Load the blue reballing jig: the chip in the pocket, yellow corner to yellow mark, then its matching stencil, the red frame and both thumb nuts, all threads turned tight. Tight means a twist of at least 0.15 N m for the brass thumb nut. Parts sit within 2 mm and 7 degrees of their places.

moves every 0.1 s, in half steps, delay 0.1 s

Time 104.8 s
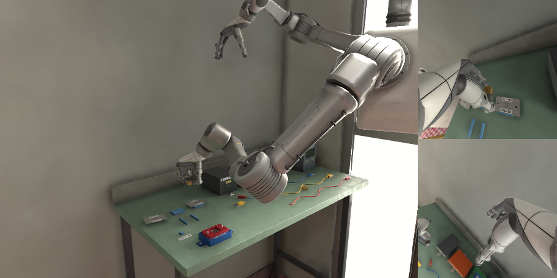C513 R525492565500600500419500558104t509490633i525612635m507613635r489613631e608464607 L483610522497600501595503469009t517467622i518432624m507452568r489453560e534570431

L554500400e532500402
L554500400498498501500e535494402
L553500398
L554500400
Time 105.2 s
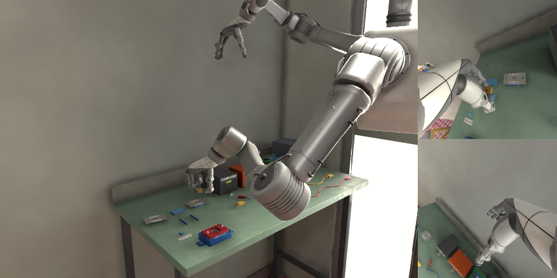C513 R525492565500600500419500558104t509490633i525612635m507613635r489613631e608465607 L493610501496600501595504470009t517467622i518432624m507452568r489453560e541570410

L555502398
L552504401
L549516409e548470415
L542526423e546474430
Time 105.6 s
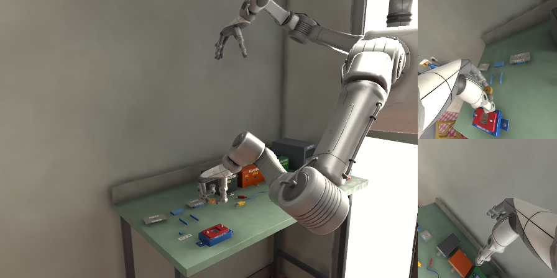C513 R525492565500600500419500558104t509490633i525612635m507613635r489613631e608465607 L504611481496600501595504470009t517467622i518432624m507452568r489453560e552566389

L533536443e541486452
L523540462e534496472
L513534478
L508524491
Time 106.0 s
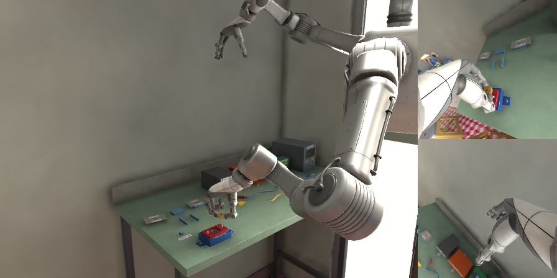C513 R525492565500600500419500558104t509490633i525612635m507613635r489613631e608465607 L510619470497600501595503470009t517467622i518432624m507452568r489453560e561563377

L506510498
hold
hold
L502498499
hold
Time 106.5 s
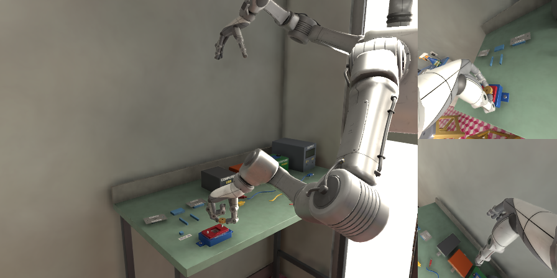C513 R525492565500600500419500558104t509490633i525612635m507613635r489613631e608465607 L510621469497600500595503470009t517467622i518432624m507452568r489453560e563563376

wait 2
L501504502
L501510502
L503512500
L503510500
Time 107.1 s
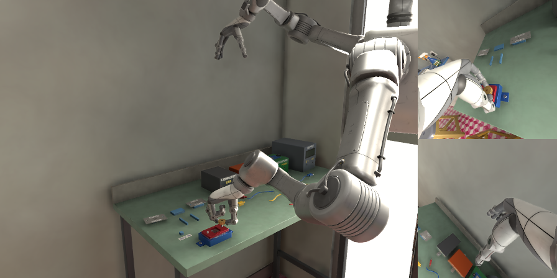C513 R525492565500600500419500558104t509490633i525612635m507613635r489613631e608465607 L510622469497600500595503470009t517467622i518432624m507452568r489453560e563564377

L503506500
hold
hold
Lt501496499i501505498
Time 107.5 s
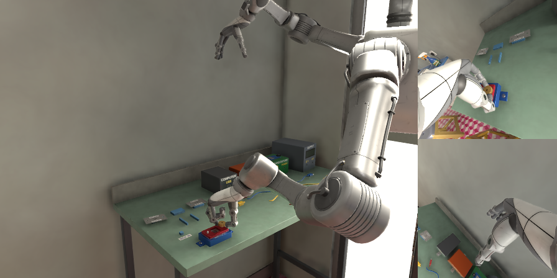C513 R525492565500600500419500558104t509490633i525612635m507613635r489613631e608465607 L510624469497600500595503470009t517467622i518432624m507452568r489453560e564564377

Lt500499500i500502500
Lt500501500i500499500
hold
Lt500501500i500499500
Lt500501500
L504498502
L514498514
L520498527i500500499
L506498526
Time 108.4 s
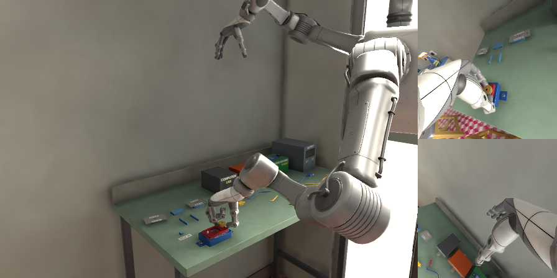C513 R524492565500600500419500558104t509490633i525612635m507613635r489613631e608465607 L511624469497600500595503470012t517469622i518429625m507452568r489453560e564565378

L483498511
L473498478m500501504r500502504e484476487
L479498450m500500506r500501506
L499498449m500500506r500501506
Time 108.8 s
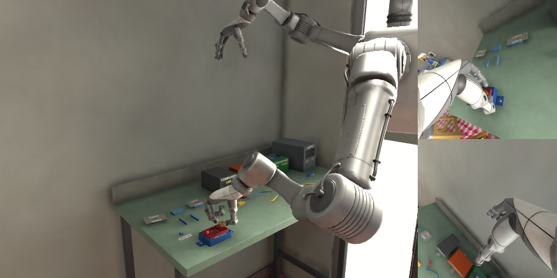C513 R525492566500600500419500558104t509490633i525612635m507613635r489613631e608465607 L509624472497600500595503470013t516471623i518430623m507452569r489454561e563566379

L519498476t501496499m500500505r500501504
L531498521m500501504r500501503
L527498553m500501504r500501503
L504498551i500502500
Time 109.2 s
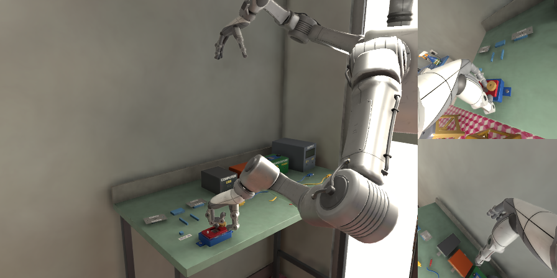C513 R524492565500600500419500558104t509490633i525612635m507613635r489613631e608465607 L511624466497600501595503470012t517469622i518428624m507453576r489456568e565563375

L484498524i501505499
L475498479r500500501e483478486
L480498446m500499501
L499496446t500498500
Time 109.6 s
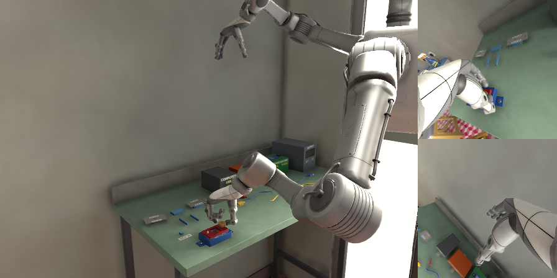C513 R525492566500600500419500558104t509490633i525612635m507613635r489613631e608465607 L509625472497600500595503470012t516470622i518430624m507453579r489456570e563566380

L519496476
L529498522
L525498555r500500501
L505498553i500501500
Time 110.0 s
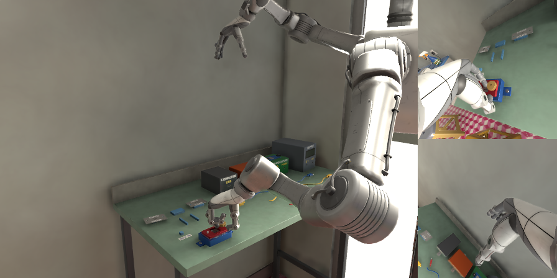C513 R524492565500600500419500558104t509490633i525612635m507613635r489613631e608465607 L510624466496600500595504470012t516469622i518428624m507453580r489456570e565563375

L487498524i501504499
L476498478i500501500
L480498446e496460461
L497498447e505466462
